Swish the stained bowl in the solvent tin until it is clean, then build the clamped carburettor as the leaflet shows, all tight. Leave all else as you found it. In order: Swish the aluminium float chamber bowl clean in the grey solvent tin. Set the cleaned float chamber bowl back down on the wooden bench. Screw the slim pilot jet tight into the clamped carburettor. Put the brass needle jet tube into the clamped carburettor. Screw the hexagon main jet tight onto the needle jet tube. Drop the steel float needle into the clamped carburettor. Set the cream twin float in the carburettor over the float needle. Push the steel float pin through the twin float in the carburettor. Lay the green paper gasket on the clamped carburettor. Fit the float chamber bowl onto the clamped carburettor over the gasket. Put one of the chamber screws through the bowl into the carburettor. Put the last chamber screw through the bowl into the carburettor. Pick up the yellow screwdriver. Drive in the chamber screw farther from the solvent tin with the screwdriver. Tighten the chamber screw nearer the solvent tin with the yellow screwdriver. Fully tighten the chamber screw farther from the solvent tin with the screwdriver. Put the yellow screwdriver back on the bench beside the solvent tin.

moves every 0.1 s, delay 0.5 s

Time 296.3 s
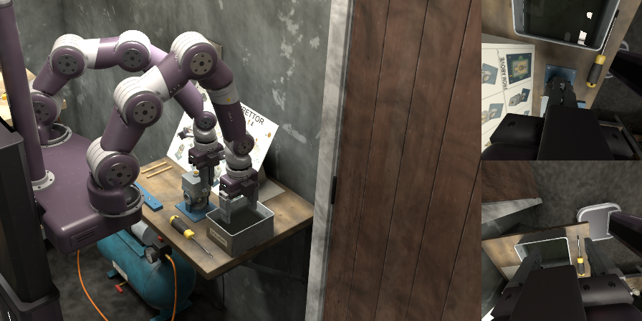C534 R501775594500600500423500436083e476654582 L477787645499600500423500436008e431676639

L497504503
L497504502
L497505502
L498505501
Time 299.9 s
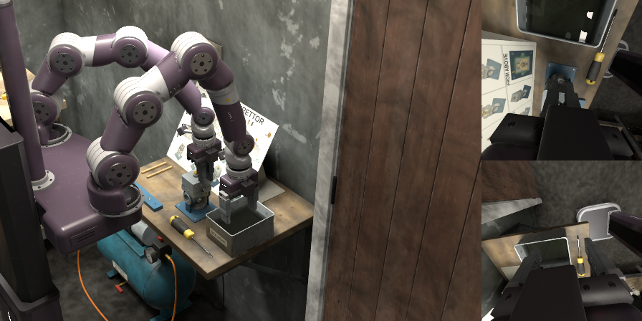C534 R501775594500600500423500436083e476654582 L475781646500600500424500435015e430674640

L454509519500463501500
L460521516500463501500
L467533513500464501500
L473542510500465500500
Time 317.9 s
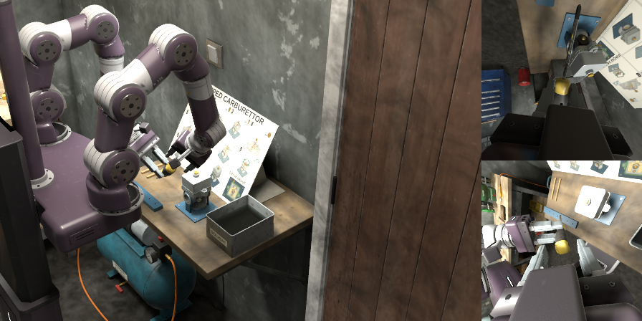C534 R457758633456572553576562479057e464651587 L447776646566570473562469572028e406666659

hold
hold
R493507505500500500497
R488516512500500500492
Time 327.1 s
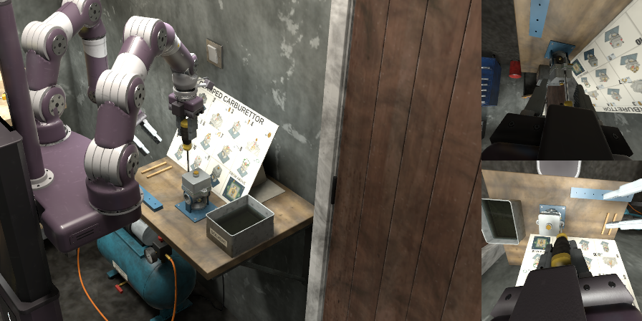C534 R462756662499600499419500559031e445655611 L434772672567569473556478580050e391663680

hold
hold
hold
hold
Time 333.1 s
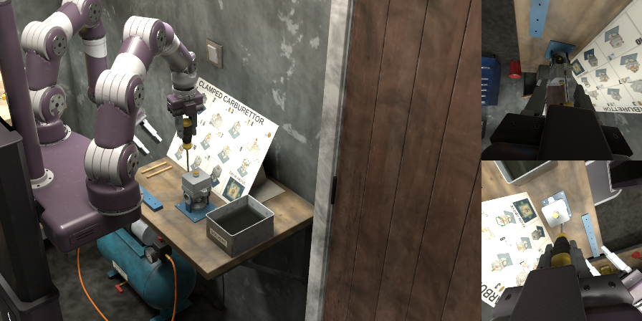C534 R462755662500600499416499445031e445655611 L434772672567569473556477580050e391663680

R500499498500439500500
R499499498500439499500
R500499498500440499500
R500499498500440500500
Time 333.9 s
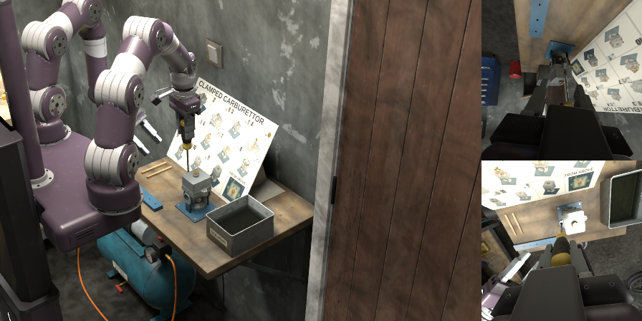C534 R461755662500600500569500428031e444654610 L434772672567569473556478580050e391663680

R500499499500440500500
R500499498500440500500
R501499498500440500500
R501498498500439499500
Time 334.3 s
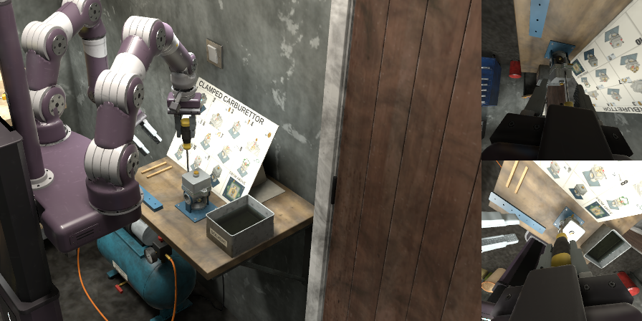C534 R462755662500600500600500507031e444654610 L434772672567569473556478580050e391663680

R500498499500444499500
R499499499501464500500
hold
R500499498500498500500
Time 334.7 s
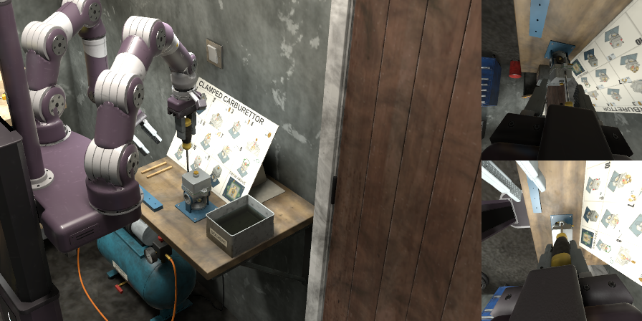C534 R462755662500600500559500581031e445654610 L434772672567569473556478580050e391663680

hold
R500499499500500500500
hold
hold
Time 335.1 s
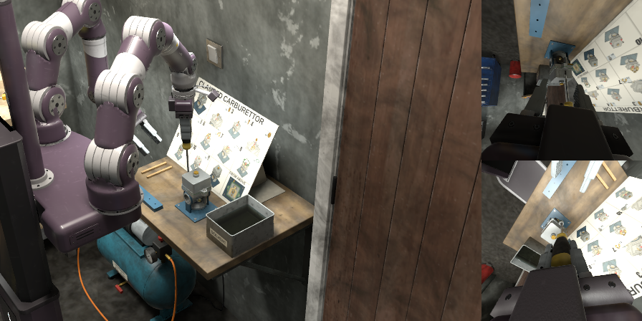C534 R462755662500600500498500600031e445654610 L434772672567569473556478580050e391663680

R500501498500505500500
R500502498500511500500
R499504499500514500500
R499504499500518500500
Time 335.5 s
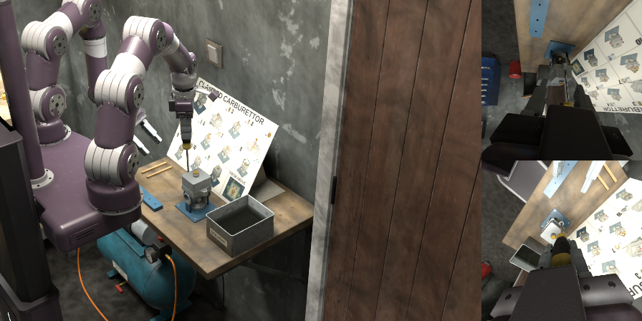C534 R462755662500600500498500600031e445654610 L434772672567569473556478580050e391663680

R499503498500533500500
R499502498501550500500
R499503498501559500500
R500503498500562501500
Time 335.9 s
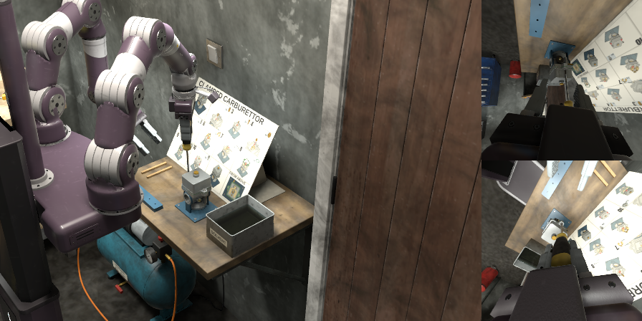C534 R462756662500600500508500600031e445655610 L434772672567569473556478580050e391663680

R500503499500561501500
R500503499500561501500
R499503498500561500500
R499503498501561500500
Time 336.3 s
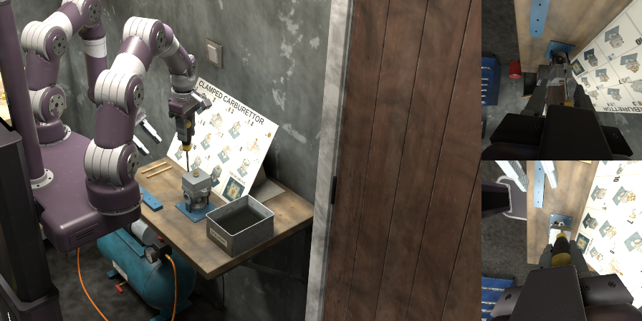C534 R462756662501600500559499581031e445655611 L434772672567569473556477580050e391663680

R499503498501561500500
R500503499500561501500
R500503499500561501500
R500503499501562501500
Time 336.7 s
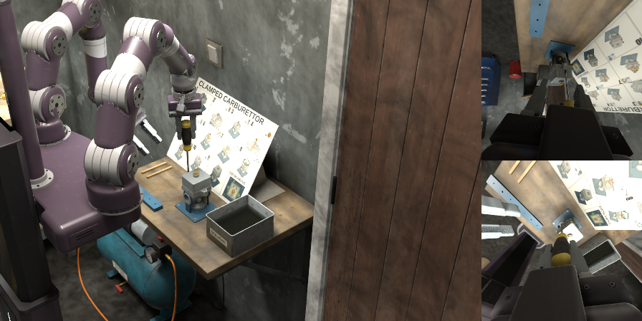C534 R462757662500600500600500505031e445655611 L434772672567569473556477580050e391663680

R500503498501562500500
R500503498501561500500
R500503499500562500500
R500503499500562501500
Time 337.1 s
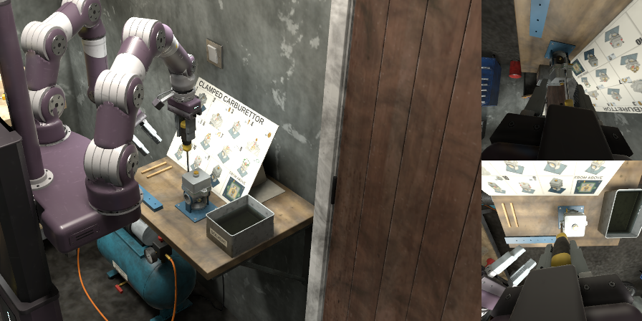C534 R461757662500600499568499427031e445655611 L434772672567569473556477580050e391663680

R500503498501561501500
R500503498501562500500
R500503498501562500500
R500503498500558500500
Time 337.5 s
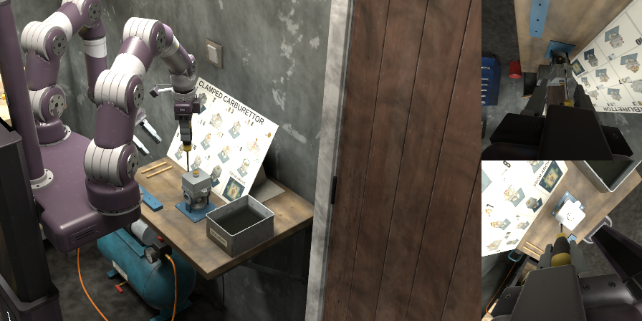C534 R462757662500600500485500401031e445655611 L434772672567569473556477580050e391663680

R500503499500546500500
R500503499500531500500
R500503498501515500500
R500503498501505500500
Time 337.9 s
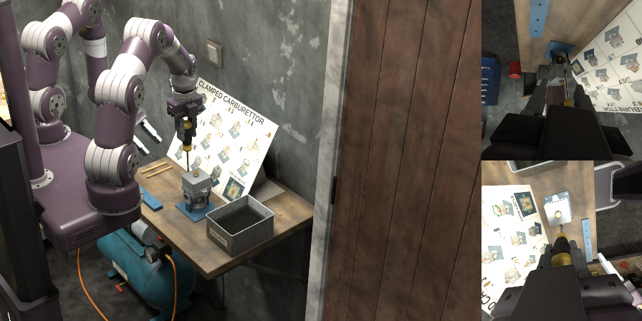C534 R462757662500600500414500449031e445656611 L434772672567569473556477580050e391663680

hold
hold
R500498498
R500494498500496500500
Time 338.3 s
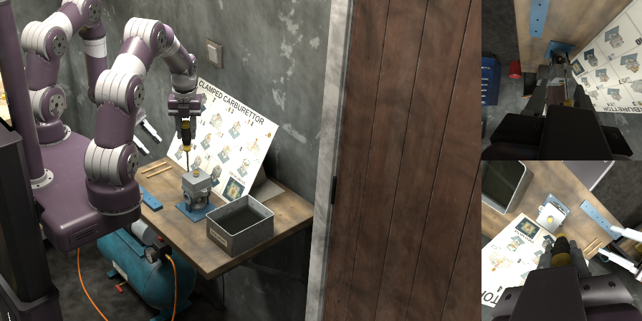C534 R462757663500600499400500505031e445656611 L434772672567569473556477580050e391663680

R499493498500475500500
R499496499500453500500
R499498499500442500500
R499499499500440500500
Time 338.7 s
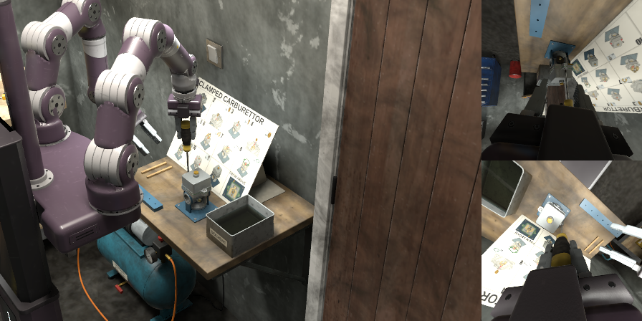C534 R462757662500600500400500507031e445656611 L434772672567569473556477580050e391663680

R499499498500440500500
R500499498500441500500
R500499498500440500500
R500499498500440500500
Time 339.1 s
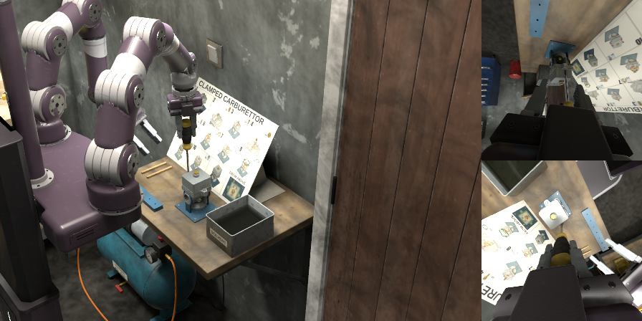C534 R462755662500600499407500463031e445655610 L434772672567569473556477580050e391663680

R499499498500440500500
R499499498500440500500
R500499498500439500500
R500499498500440500500
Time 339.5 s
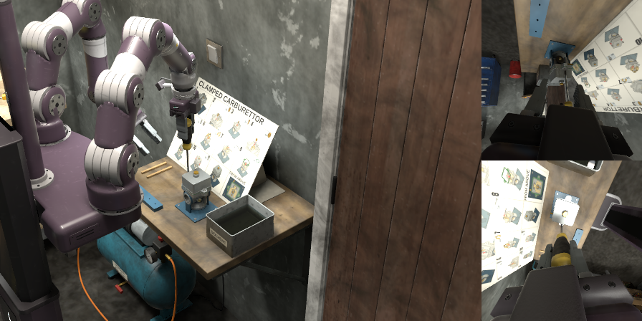C534 R462755662500600500468500405031e444655610 L434772672567569473556478580050e391663680

R500499498500441500500
R500499498500440499500
R500499498500439499500
R500499498500440500500
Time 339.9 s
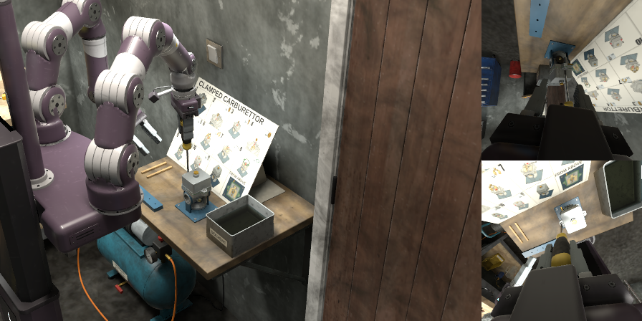C534 R461755662500600500553500415031e444655610 L434772672567569473556478580050e391663680

R500499498500440500500
R500499499500440500500
R500499499500440499500
R500499499500440499500
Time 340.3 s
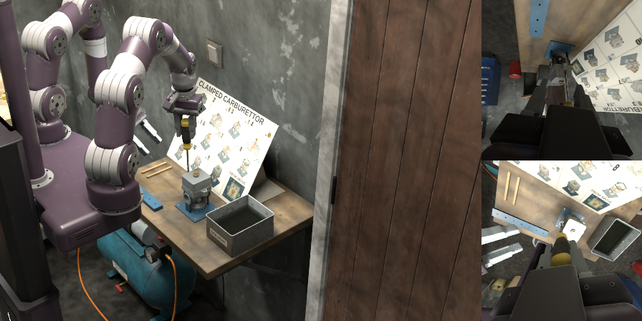C534 R462755662500600500599500486031e444654610 L434772672567569473556478580050e391663680

R500499498500440500500
R500499498500444500500
R501499499501464500500
R500499499501486500500
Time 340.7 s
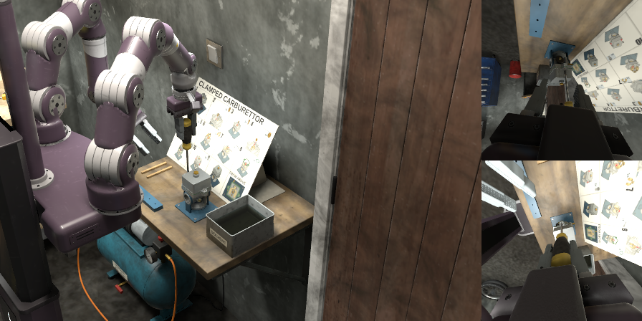C534 R462755662500600500574500567031e445655610 L434772672567569473556478580050e391663680

hold
R499498498500500500500
R500499498500501500500
R500500498500506500500
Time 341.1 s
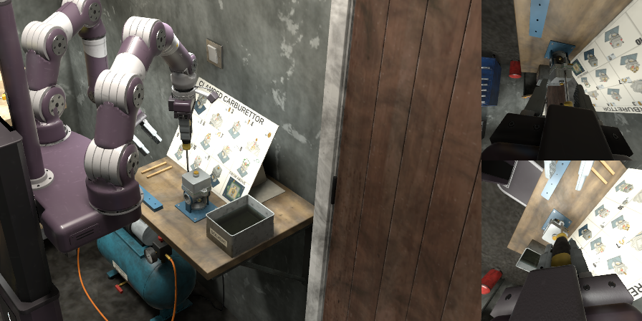C534 R462755662500600500502500600031e445655610 L434772672567569473556478580050e391663680

R500502498500511500500
R500503498500514500500
R500504498500517500500
R499503498500533500500
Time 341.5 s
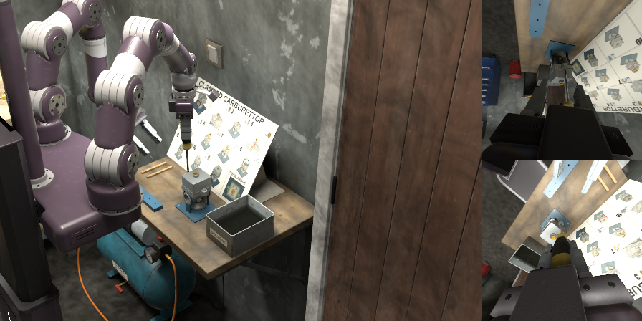C534 R462755662500600500496500600031e445654610 L434772672567569473556478580050e391663680

R499502498500550500500
R499502498500559501500
R500502498500561501500
R500502498500561501500
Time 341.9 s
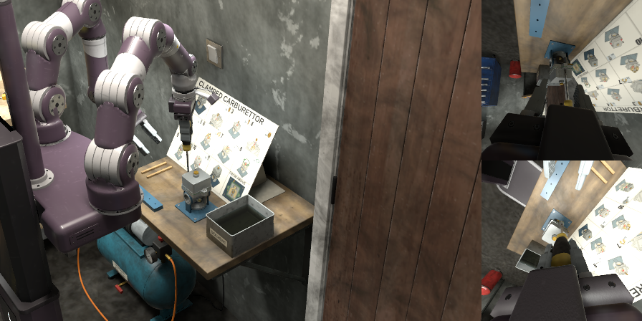C534 R462756662500600500513500599031e445655610 L434772672567569473556478580050e391663680

R499502498500561501500
R499502498500562500500
R499502499500562500500
R500502499500562501500
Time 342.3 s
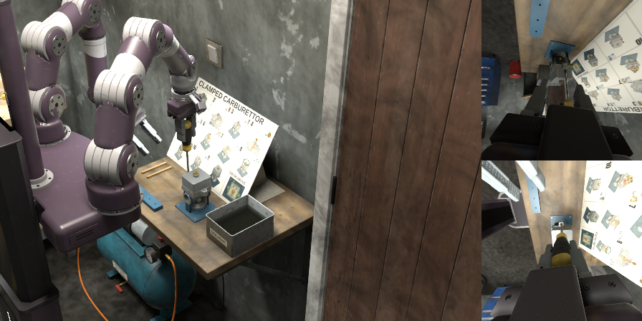C534 R462757662500600501574499567031e445655610 L434772672567569473556477580050e391663680

R500502498500561501500
R500502498500561501500
R500502498500561500500
R500502498500561500500
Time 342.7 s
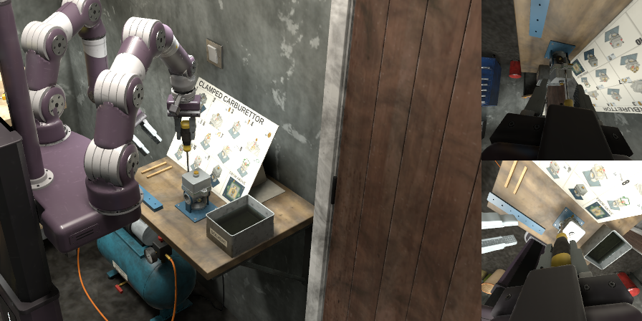C534 R461757662501600500599499484031e445655610 L434772672567569473556477580050e391663680

R500503498500562500500
R500503498500562500500
R500503498500561500500
R500503498500561501500
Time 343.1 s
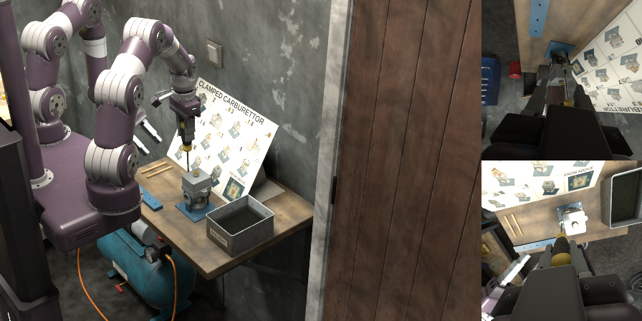C534 R462757662500600500551500414031e445655611 L434772672567569473556478580050e391663680

R500503498500561501500
R500503498500561500500
R500503498500559500500
R500503498500547500500
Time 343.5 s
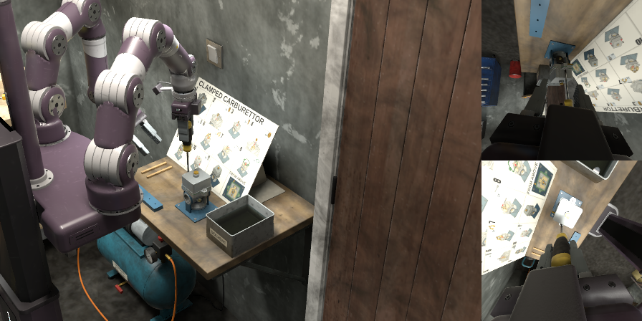C534 R462757662500600500465500406031e445656611 L434772672567569473556477580050e391663680

R500503498500532500500
R500503498500516500500
R500503498500506500500
hold
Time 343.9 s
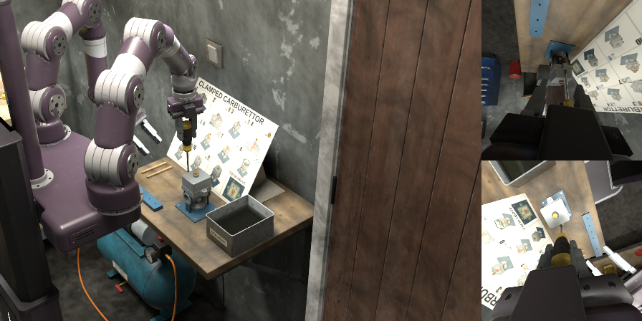C534 R462757662500600500405500468031e445656611 L434772672567569473556477580050e391663680

hold
R500498498
R499494498500495500500
R499493498500475500500
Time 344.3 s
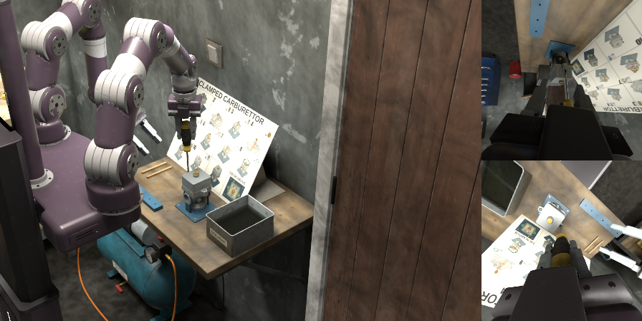C534 R462757662500600500400500507031e445656611 L434772672567569473556477580050e391663680

R499495498500453500500
R499498498500443500500
R499499499500440500500
R500499499500440500500
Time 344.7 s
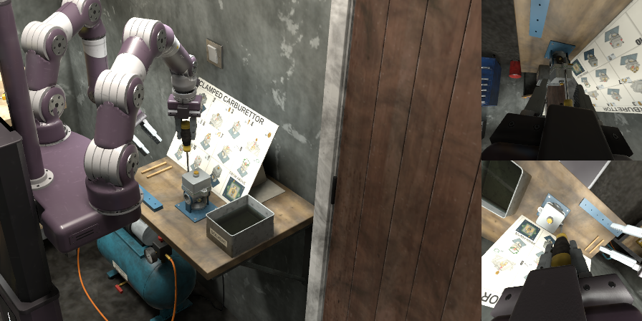C534 R462757662500600500400500507031e445656611 L434772672567569473556478580050e391663680

R500499499500440500500
R500499498500440500500
R499499498500440500500
R499499498500439500500
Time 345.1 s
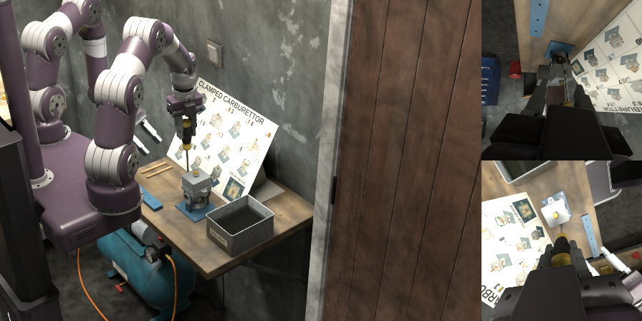C534 R462755662500600500417500445031e445655610 L434772672567569473556477580050e391663680

R499499498500440500500
R500499498500440500500
R500499498500440500500
R500499498500440500500
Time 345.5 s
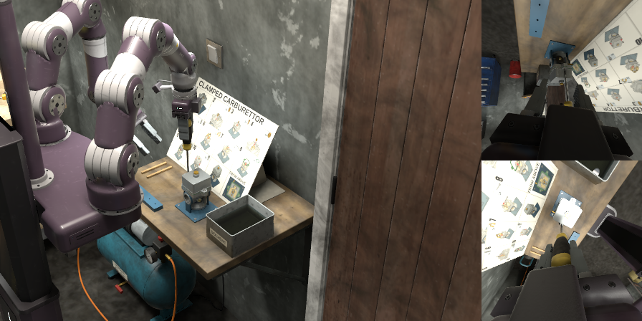C534 R462755662500600499489499401031e444655610 L434772672567569473556478580050e391663680

R500499498500440500500
R500499498500439500500
R500499498500440499500
R500499498501440499500
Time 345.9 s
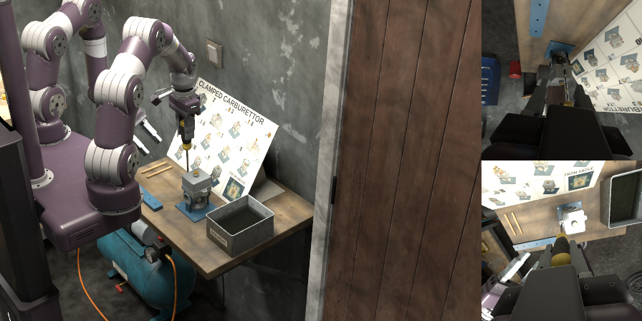C534 R461755662500600500570500428031e444655610 L434772672567569473556478580050e391663680

R500499499500440500500
R501499498500440500500
R501499499500439500500
R500499499500440500500
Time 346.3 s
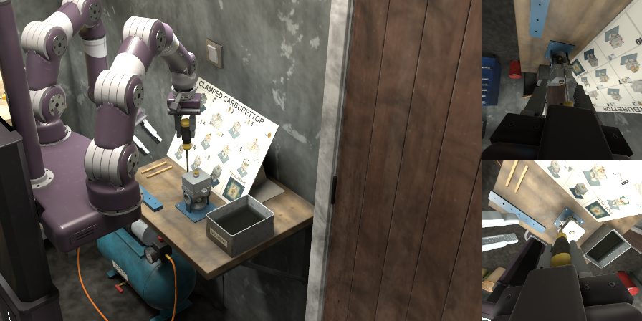C534 R462755662500600499600500507031e444655610 L434772672567569473556478580050e391663680

R500499499500444499500
R500499499501464499500
hold
R500499498500498500500
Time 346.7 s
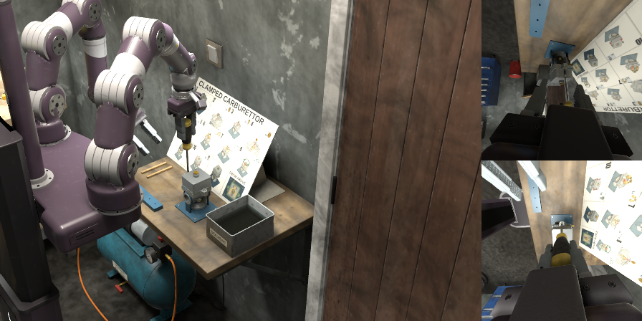C534 R462755662500600500559500581031e445655610 L434772672567569473556478580050e391663680

hold
hold
R499500498500505501500
R499502498500511501500
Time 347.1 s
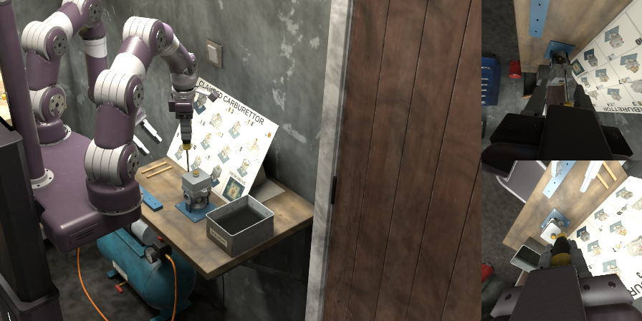C534 R462755662500600500498500600031e444655610 L434772672567569473556478580050e391663680

R499504498500514500500
R500504499500517500500
R499504498500533500500
R499503498500551500500
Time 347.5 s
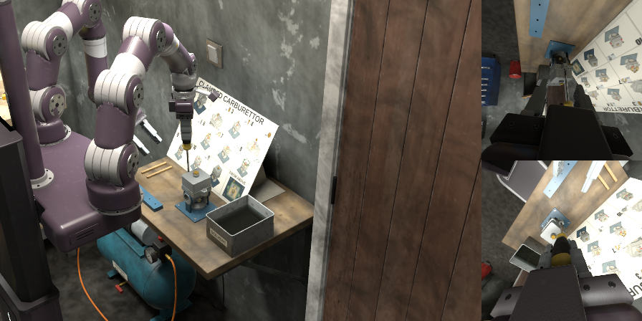C534 R462755662500600500498500600031e445655610 L434772672567569473556478580050e391663680

R499502498500560500500
R499502498500561501500
R500502498500561501500
R500503498500560501500
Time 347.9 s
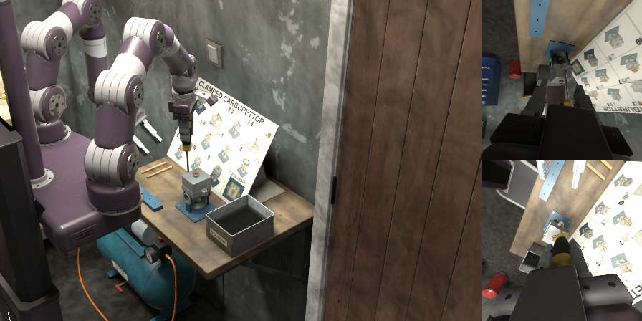C534 R462757662500600500522500598031e445655610 L434772672567569473556478580050e391663680

R499503498500561501500
R499503498500561501500
R499503498500561501500
R499503498500561501500
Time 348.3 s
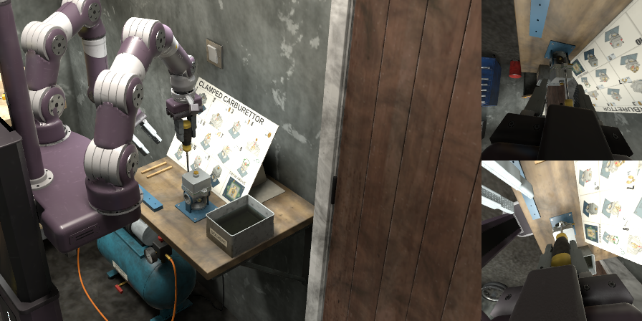C534 R462757662501600500588499548031e444655610 L434772672567569473556477580050e391663680

R499503498500561501500
R499503498500561501500
R500503498500561501500
R500503498500561501500
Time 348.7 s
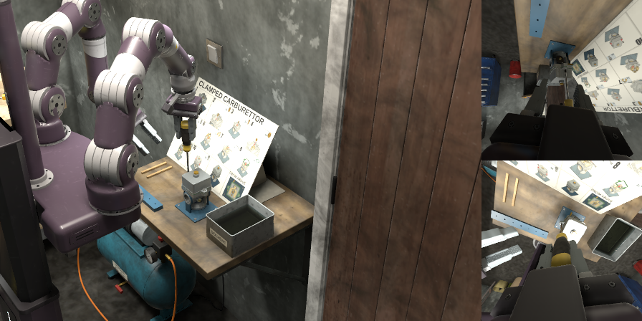C534 R461757662501600500593499462031e444655611 L434772672567569473556477580050e391663680

R500503498500561501500
R499503498500560501500
R499503498500551501500
R499503498500540500500
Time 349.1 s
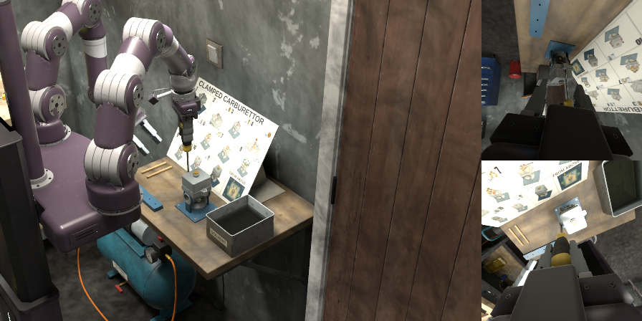C534 R461757662501600500529500404031e444656611 L434772672567569473556477580050e391663680

R500503498500535500500
R500503498500534501500
R500503498500533501500
R500503498500534500500
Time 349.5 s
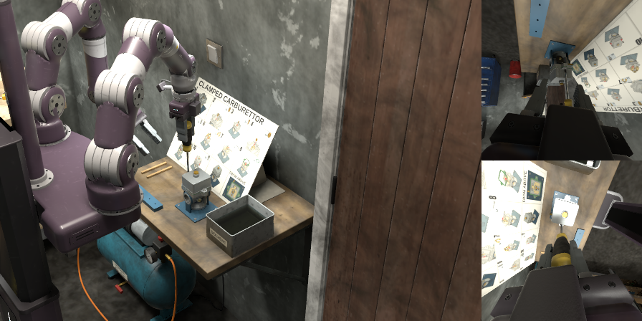C534 R462757662500600500446500416031e445656611 L434772672567569473556477580050e391663680

R499503498500534500500
R500503498500532500500
R500503498500525500500
R500503498500516501500
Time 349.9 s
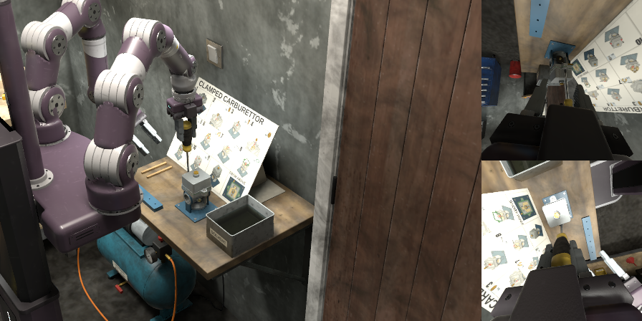C534 R462757662500600500412500452031e445656611 L434772672567569473556477580050e391663680

R500503498500508500500
hold
hold
R499502498500497500500
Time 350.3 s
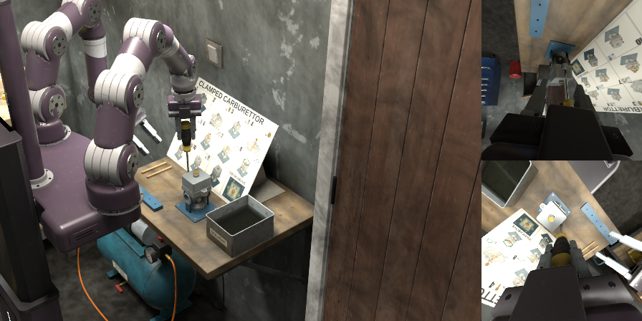C534 R462757662500600500400500496031e445656611 L434772672567569473556477580050e391663680

R500501498500494500500
R500497498500495500500
R500493498500494500500
R499487498500476500500
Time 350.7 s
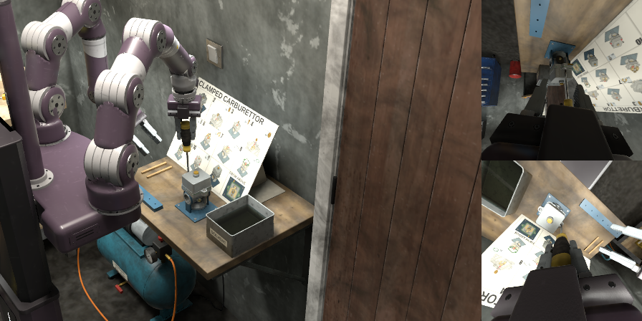C534 R462757662500600500400500506031e445656611 L434772672567569473556477580050e391663680

R498483498500455500500
R499483498500444500500
R500483498500442500500
R500483499500442500500
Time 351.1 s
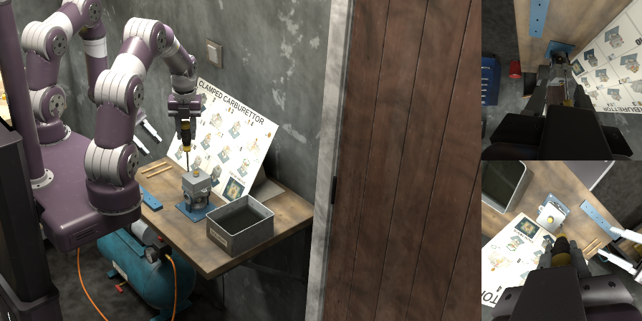C534 R462756662500600500400500500031e445656611 L434772672567569473556478580050e391663680

R500483498500442500500
R502485495500442500500
R505486492500442499500
R506489490500442499500
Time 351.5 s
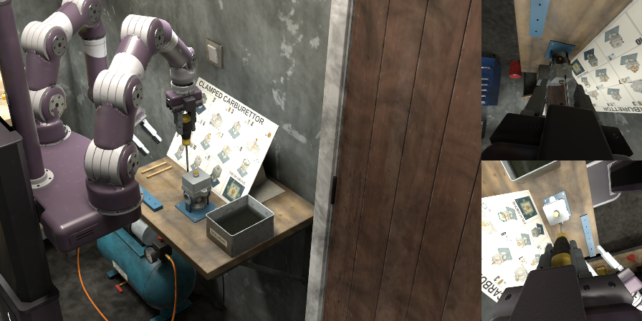C534 R461750662500600500420500441031e444653608 L434772672567569473556477580050e391663680

R508491488499442500500
R509494486499442500500
R510497486500442500500
R511499486500442499500
